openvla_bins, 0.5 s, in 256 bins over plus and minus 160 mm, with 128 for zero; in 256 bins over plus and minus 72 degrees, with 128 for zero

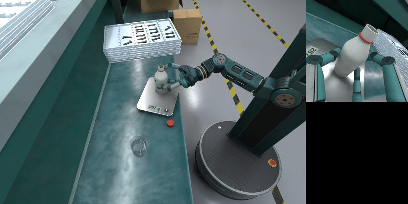R 47 -109 734, -88 0 48, 32 -75 58, 55, tips 0 -52 152, 24 14 151, -24 14 151. Camera 584, -4 -63 -77

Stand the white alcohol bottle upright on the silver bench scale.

128 128 128 128 128 128 113 128 116 129 138 134 130 118 134 130
